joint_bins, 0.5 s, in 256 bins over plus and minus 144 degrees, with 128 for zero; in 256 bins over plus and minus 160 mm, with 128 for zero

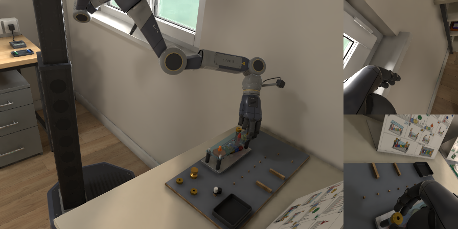R joints 30 43 -18 41 -24 -90 104, 487 -504 91, 0 0 -100, -49 -87 0, 21, tips 16 29 124, 23 65 125, 7 66 125, -10 40 59, -22 40 54. L joints -91 -39 77 137 34 -93 20, 314 178 253, -16 6 -98, -93 34 17, 96, tips 15 12 123, 21 -106 124, 4 -106 125, -13 -107 122, -28 -104 102. Torso joints 733. Base. Camera -163 -1141 671, 39 76 -53, 91 -41 8

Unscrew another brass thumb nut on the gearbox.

130 125 126 133 127 130 122 0 129 138 124 128 124 127 127 123 126 128 128 131 128 127 130 128 128 128 128 128 128 128 255 128 128 128 128 128 128 128 128 128 128 128 128 128 128 128 128 128 128 128
